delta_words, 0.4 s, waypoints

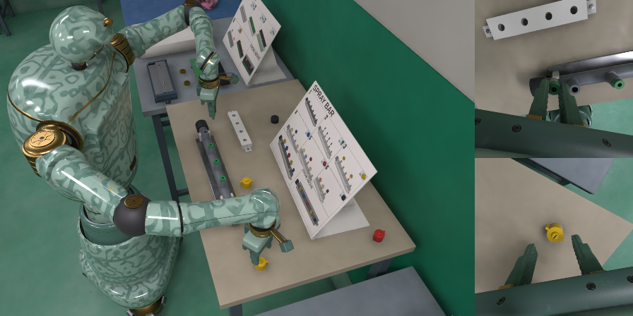R 37 948 550, 0 100 0, -57 0 -82, 52. L -116 886 1084, 0 100 1, -14 1 -99, 16. Base. Camera 1023, -2 72 69, 100 3 0

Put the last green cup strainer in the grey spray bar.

R down 1 cw 1 L left 28 near 44 tipaway 0 close 5 B500500500
